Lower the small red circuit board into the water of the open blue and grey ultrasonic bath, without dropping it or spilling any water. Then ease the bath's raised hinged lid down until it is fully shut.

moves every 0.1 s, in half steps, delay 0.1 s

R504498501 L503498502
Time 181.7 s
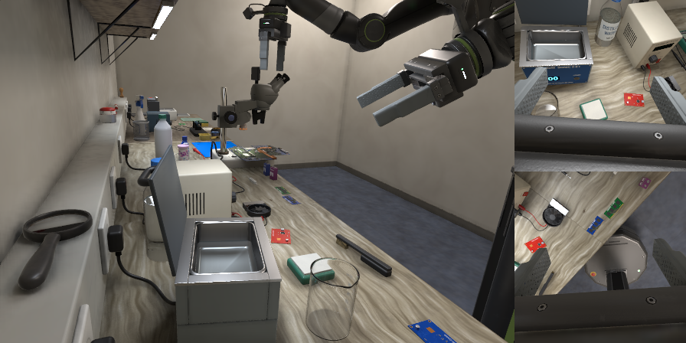C516 R511496493500600500542500591110e579468499 L543511374418555514509488599110e629446316

L500510507
L493526517498500499497
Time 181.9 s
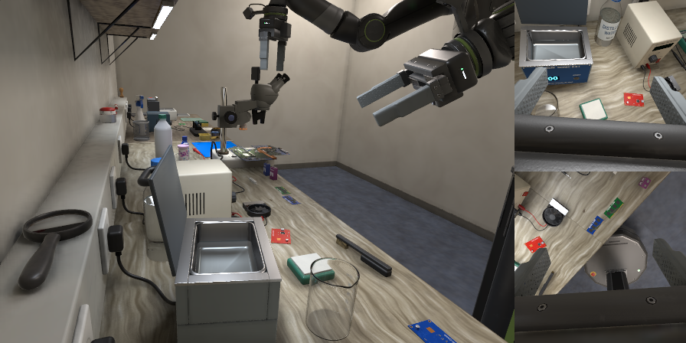C516 R511496493501600500542500591110e579468499 L543511374418555514509488599110e629446316

L486546534496498495500
R503498502 L479566549496498492495
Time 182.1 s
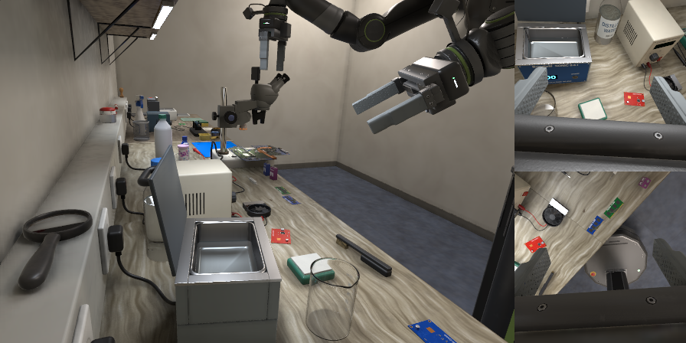C516 R511496493501600500542500591110e579468499 L542515376418556513508489599110e633453319

L475580558496500492500
L475584563494502491500
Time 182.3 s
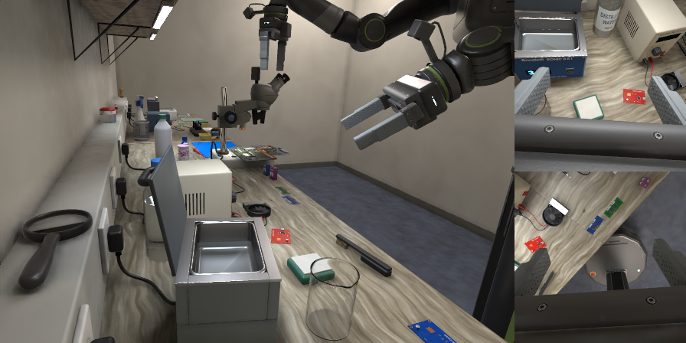C516 R511496493500600500542500591110e579467499 L539523382420558511507490599105e639472329

L475584563494500491500
L474584560496500492500
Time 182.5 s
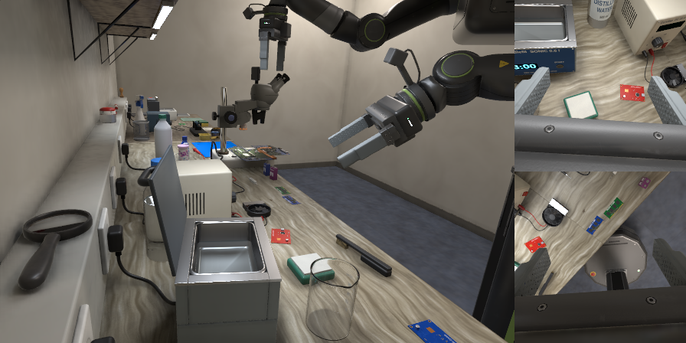C516 R511496494501600500542500591110e579467499 L535533389422561510507492599105e641488343

L475584558494500491500
L475584558494500491497
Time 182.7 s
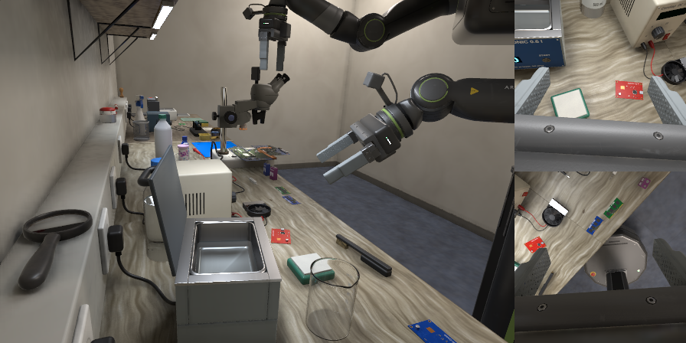C516 R511496494501600500542500591110e579467499 L532543396423564509506494600105e641499357

L477584559496500492500
L477582559496500492500
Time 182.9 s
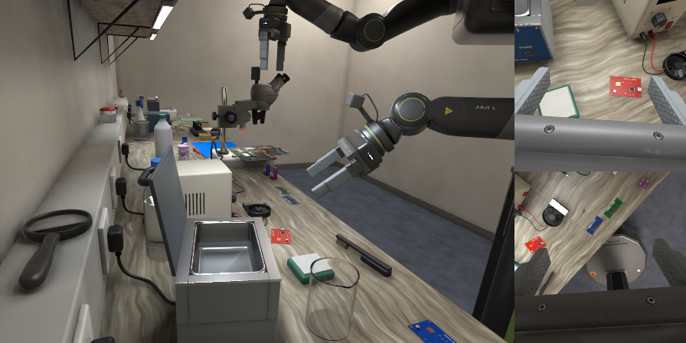C516 R511496494500600500542500591110e579467499 L529553403426566507506496600105e638506369

L475582558494500491500
L474580557497500491500
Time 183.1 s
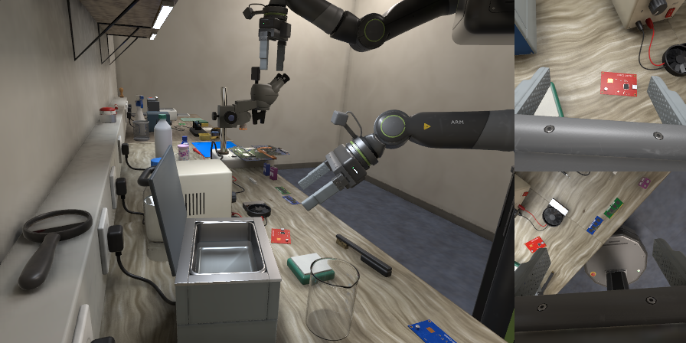C516 R511496494500600500542500591110e579467499 L526562409428569506506498600102e635510379

L479568549497500493500
L487550537496498495500
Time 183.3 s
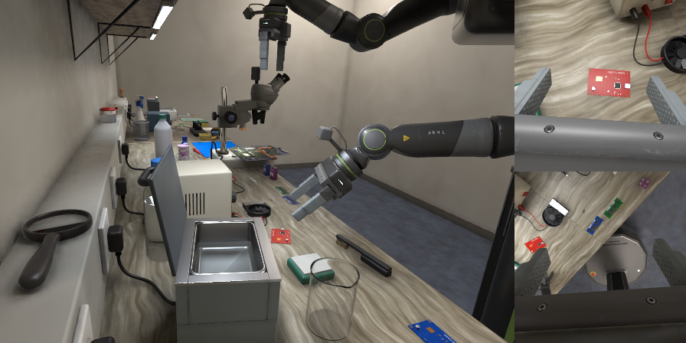C516 R511496494500600500542500591110e579467499 L523571416430571505506499600102e630513386

L494528523
hold
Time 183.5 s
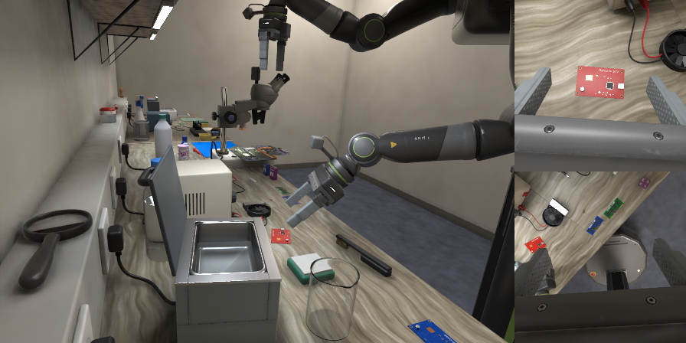C516 R511496494501600500542500591110e579467499 L521576419431572503505500600102e626515391

hold
hold
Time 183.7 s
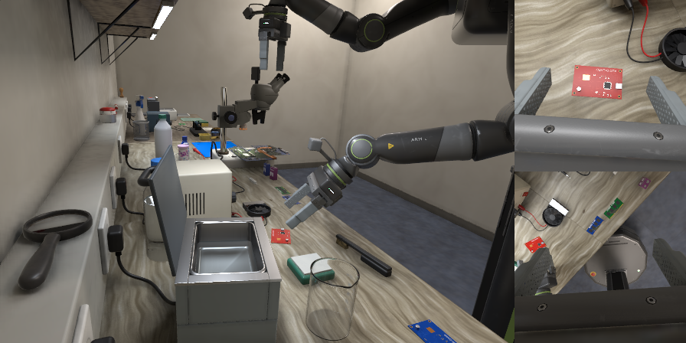C516 R511496494500600500542500591110e579467499 L521576420431572503505500600102e625515393

hold
hold
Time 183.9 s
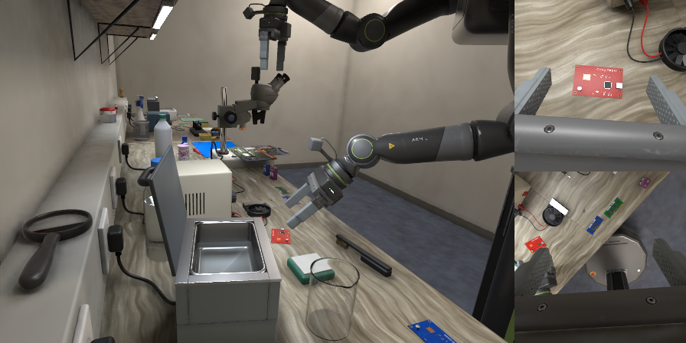C516 R511496493501600500542500591110e579467499 L522576419431572504505500600102e625515392

hold
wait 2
L494514501500500500492
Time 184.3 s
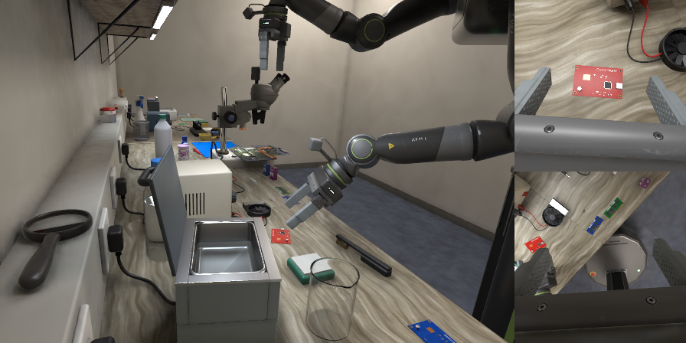C516 R511496494501600500542500591110e579467499 L521576419431572504505500600102e625515392

L484530502500500500485
L478542500
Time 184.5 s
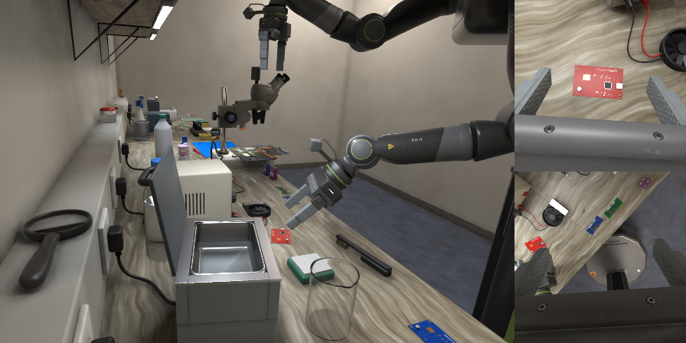C516 R511496494500600500542500591110e579467499 L521578419431572504505500600102e624515392

L480546501
L490536500
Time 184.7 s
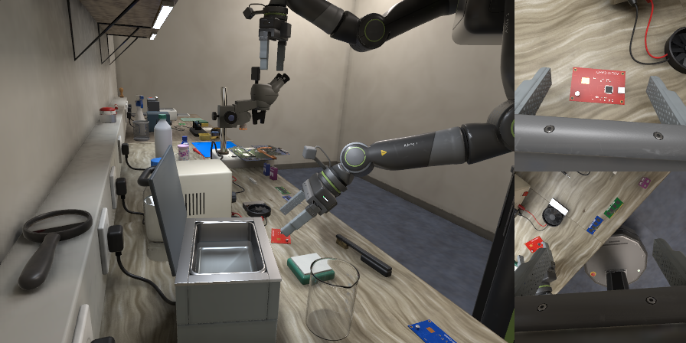C516 R511496494500600500542500591110e579467499 L518583420431572504505500600100e620516393

L500522500
L504510501
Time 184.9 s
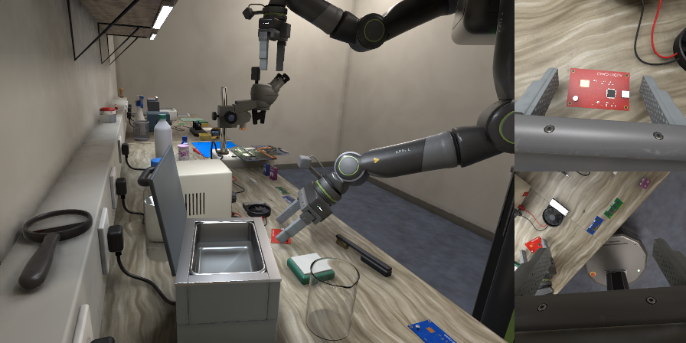C516 R511496494501600500542500591110e579467499 L516587420431572504505500600087e617516393

hold
hold
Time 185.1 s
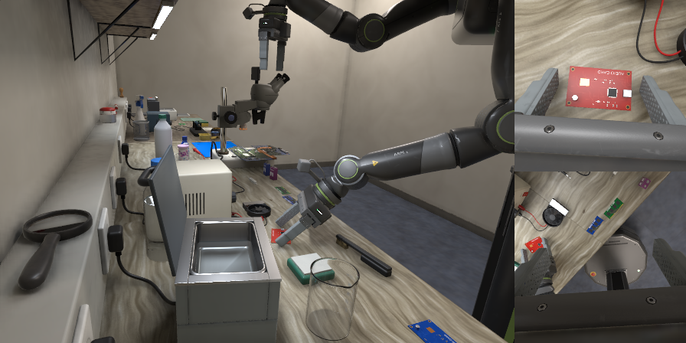C516 R511496494500600500542500591110e579468499 L517588420431572504505500600087e616516394

L503500502499502497479
hold
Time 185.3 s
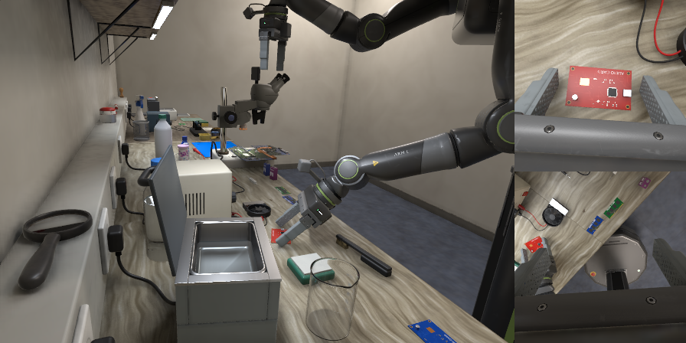C516 R511496493500600500542500591110e579467499 L517589420431572504505500600087e616516394

L503500499500500500500
hold
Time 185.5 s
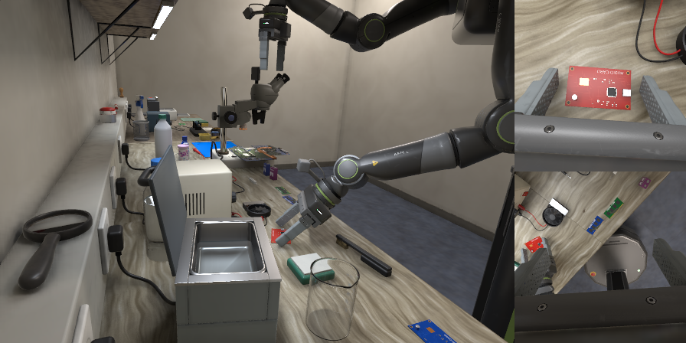C516 R511496493501600500542500591110e579467499 L517589420432573504506500600087e616516393

hold
hold
